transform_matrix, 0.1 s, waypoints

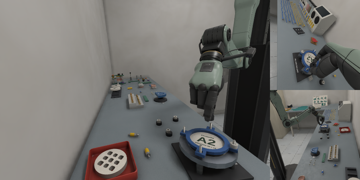R 564 137 127, 0 -1 -100, 94 34 0, 9, tips 19 37 148, 21 76 150, 8 54 75, -13 51 67. Camera 929 355 317, -44 -86 -25, -88 48 -8
matrix: -0.343 0.939 -0.001 0.564 0.939 0.343 -0.006 0.137 -0.005 -0.003 -1.000 0.127; gripper: 0.009; thumb: 0.019 0.037 0.148; index: 0.021 0.076 0.150; middle: 0.008 0.054 0.075; ring: -0.013 0.051 0.067

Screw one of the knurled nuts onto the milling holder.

matrix: -0.345 0.939 0.002 0.588 0.939 0.345 0.001 0.217 0.001 0.002 -1.000 0.120; gripper: 0.000; thumb: 0.021 0.048 0.146; index: 0.023 0.066 0.147; ring: -0.013 0.051 0.068
